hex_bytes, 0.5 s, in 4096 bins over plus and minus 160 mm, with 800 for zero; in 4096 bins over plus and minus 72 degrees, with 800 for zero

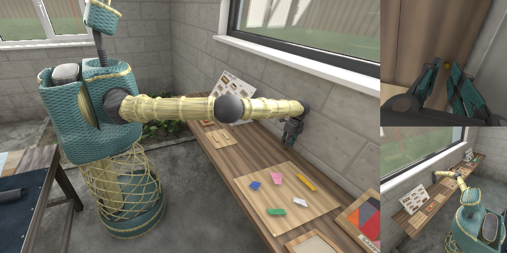R 581 675 817, 4 100 1, 94 -5 35, 24. Base. Camera 733, 1 57 82, 100 -1 0

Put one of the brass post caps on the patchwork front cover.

80683D868800800800C8C800800800
